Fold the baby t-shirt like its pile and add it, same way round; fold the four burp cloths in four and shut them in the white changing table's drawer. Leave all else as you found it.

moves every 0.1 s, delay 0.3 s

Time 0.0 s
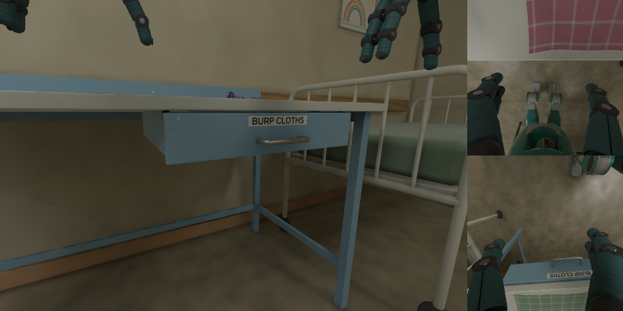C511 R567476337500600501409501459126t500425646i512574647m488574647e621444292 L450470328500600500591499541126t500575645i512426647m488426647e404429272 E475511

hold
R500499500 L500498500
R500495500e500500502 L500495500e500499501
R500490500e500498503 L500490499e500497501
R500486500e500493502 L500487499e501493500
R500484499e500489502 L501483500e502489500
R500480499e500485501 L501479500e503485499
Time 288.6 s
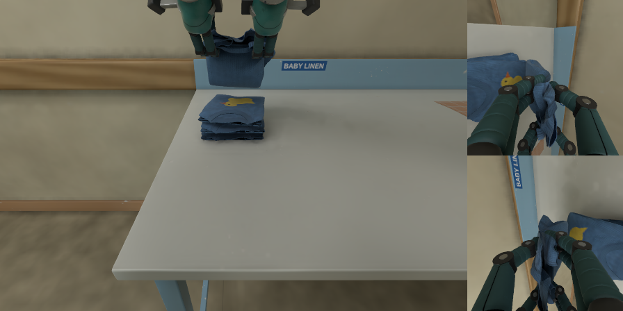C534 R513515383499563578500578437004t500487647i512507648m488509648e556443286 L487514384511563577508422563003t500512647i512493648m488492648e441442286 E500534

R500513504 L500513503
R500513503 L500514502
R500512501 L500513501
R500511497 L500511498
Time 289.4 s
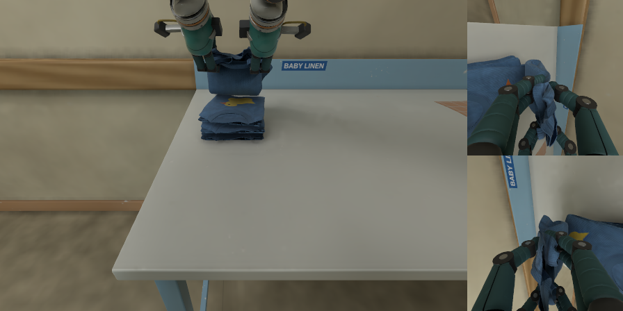C534 R513525386500562578500578438004t500487647i512507648m488509648e553452288 L487523387512562578509422561003t500512647i512493648m488492648e442451288 E500534

R499509486 L499511486
R499510487498500500500 L499511488498500500500e497498500
R499511488496500500500 L499511489496500500500
R499511489495500500500 L500511489495501501500
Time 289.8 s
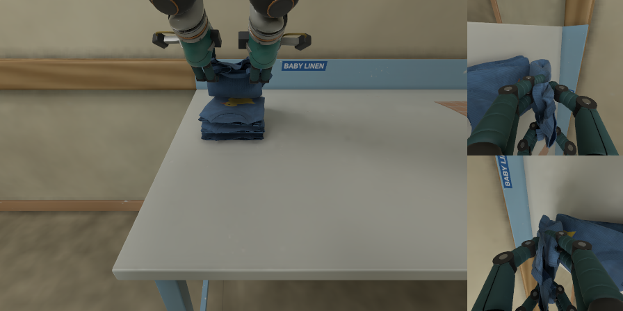C534 R512528381500562578500578438004t500487647i512507648m488509648e556452288 L486528382512562578509422561003t500512647i512493648m488492648e439451288 E500534

R499511490495500500500 L498512490495500501500
R499511490495500500500 L499512491496500501500
R499511491496500500500 L500513491496500501500
R499510492 L500511493
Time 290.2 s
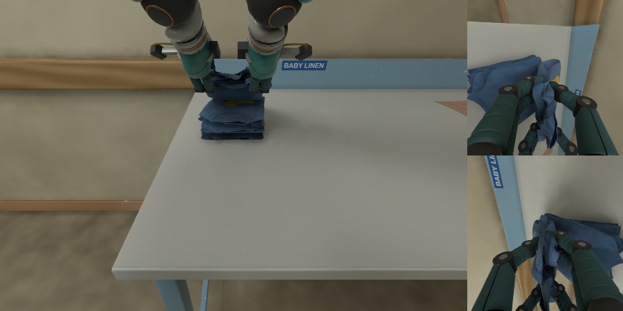C534 R512533375500565576500576435004t500487647i512507648m488509648e557452288 L486533377512566575510425565003t500512647i512493648m488492648e438451289 E500534

R500510493499500500500 L499511494499500500500
R500509494 L499510494
R499507495 L499508495
L500505497
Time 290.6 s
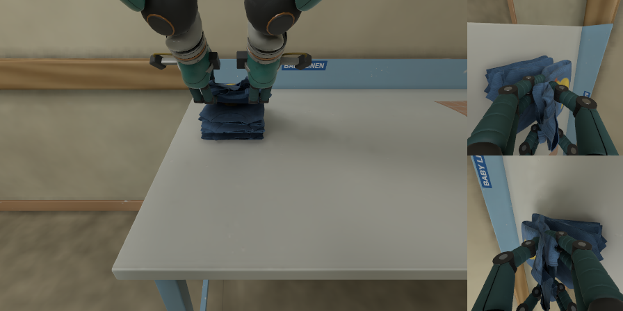C534 R511537371500569572500572431004t500487647i512507648m488509648e557453289 L486538373511570571511428569003t500512647i512493648m488492648e438452289 E500534

R500501499 L500502499
hold
hold
hold
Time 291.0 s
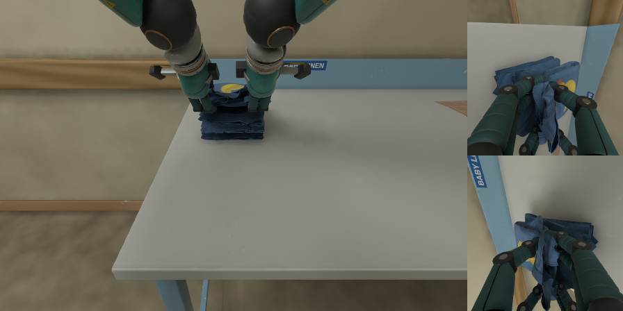C534 R511540369500570572500572430004t500487647i512507648m488509648e558455289 L485541371511570571511428569003t500512647i512493648m488492648e437454289 E500534

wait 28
R500500497 L500500497
R500500495 L500500495
R500500494 L500500495e500496499
R500500495t500512495m500490496 L500500495
R500499498t500508496i500495497m500494497 L500499497t500492496i500505497m500506497
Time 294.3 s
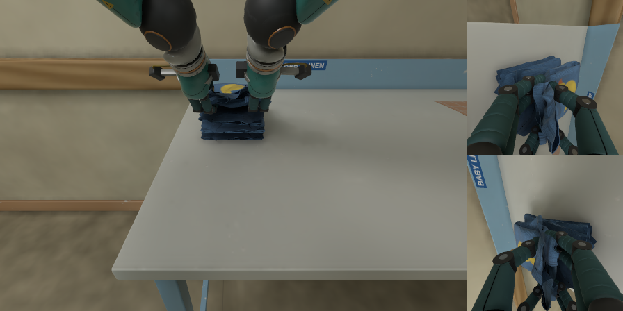C534 R511540368500570572500572430004t500487647i512507648m488509648e558454289 L485542370511570571511428569003t500512647i512493648m488492648e437454289 E500534

R500498501t500504498i500500498m500498498 L500499500t500496498i500500498m500501498
R500497502t500495499i500509499m500507499 L501498503t500506499i500491499m500492499
R500497503t500500499i500504499m500503499 L501497503t500501499i500496499m500497499
R500497503t500492499i500512499m500510499e496497499 L500497502t500509499i500489499m500490499
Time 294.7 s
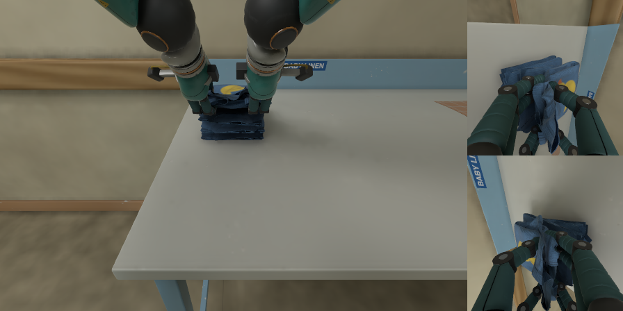C534 R511540367500570572500572430004t500487646i512508648m488510648e558454289 L485541369511570571511428569003t500512646i512492648m488491648e437453289 E500534

R500497502t500496500i500505500m500505499 L500497502t500504500i500496500m500496500
R500497502t500492500i500508500m500508500 L500497503t500508500i500492500m500492500
R500499502t500496500m500504500 L501499502t500504500
R500498503t500494500i500506500m500506500 L501498503t500506500i500493500m500493500
